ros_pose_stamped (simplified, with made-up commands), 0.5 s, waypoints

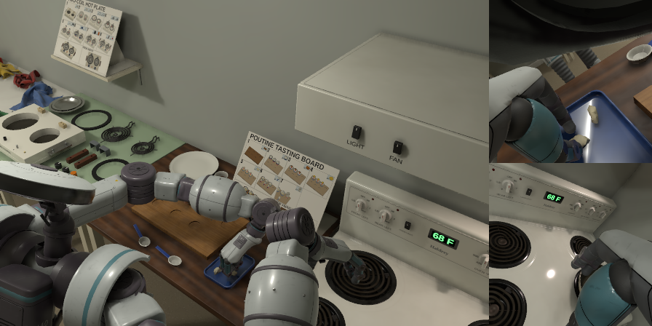R 341 -639 327, -1 0 -100, 63 -78 0, 119, tips 21 -14 152, 30 130 154, 6 130 155. L 505 -289 35, 5 10 -99, 93 -36 1, 4, tips 21 -41 153, 24 -75 154, 9 -55 93. Camera -456 -780 1248, 74 34 -58, 41 -91 -1
right_pose: {position: {x: 0.3407, y: -0.6387, z: 0.3274}, orientation: {x: 0.943, y: 0.333, z: -0.004, w: 0.000}}
right_gripper: {position: 0.1190}
right_thumb: {thumb_x: 0.0213, thumb_y: -0.0136, thumb_z: 0.1519}
right_index: {index_x: 0.0299, index_y: 0.1296, index_z: 0.1536}
right_middle: {middle_x: 0.0058, middle_y: 0.1303, middle_z: 0.1545}
left_pose: {position: {x: 0.5049, y: -0.2890, z: 0.0348}, orientation: {x: -0.824, y: -0.564, z: -0.049, w: 0.029}}
left_gripper: {position: 0.0038}
left_thumb: {thumb_x: 0.0213, thumb_y: -0.0406, thumb_z: 0.1535}
left_index: {index_x: 0.0239, index_y: -0.0752, index_z: 0.1544}
left_middle: {middle_x: 0.0086, middle_y: -0.0545, middle_z: 0.0925}

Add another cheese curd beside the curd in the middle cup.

right_pose: {position: {x: 0.3406, y: -0.6388, z: 0.3268}, orientation: {x: 0.941, y: 0.339, z: -0.001, w: -0.001}}
right_thumb: {thumb_x: 0.0212, thumb_y: -0.0135, thumb_z: 0.1519}
left_pose: {position: {x: 0.5084, y: -0.2918, z: 0.0328}, orientation: {x: -0.799, y: -0.599, z: -0.042, w: 0.035}}
left_gripper: {position: 0.0109}
left_thumb: {thumb_x: 0.0213, thumb_y: -0.0357, thumb_z: 0.1533}
left_index: {index_x: 0.0230, index_y: -0.0796, index_z: 0.1554}
left_middle: {middle_x: 0.0086, middle_y: -0.0545, middle_z: 0.0926}
